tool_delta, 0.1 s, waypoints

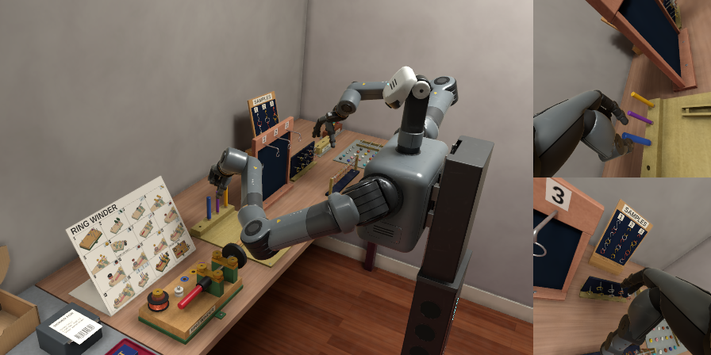R 269 853 1965, -1 100 0, -50 -1 87, 96, tips 17 -11 122, 29 104 124, 6 105 125, -13 40 67. L -138 909 1605, -28 96 4, 19 10 -98, 13, tips 17 -25 123, 25 -67 125, 6 -44 75, -13 -40 67. Base. Camera 1069, 2 47 88, 100 -4 0

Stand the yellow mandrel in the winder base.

R501500500500500500499t500500500i500500500m500500500r500500499 L534417494502496505501t500500500i500500499m500500500r500500500 B500500500
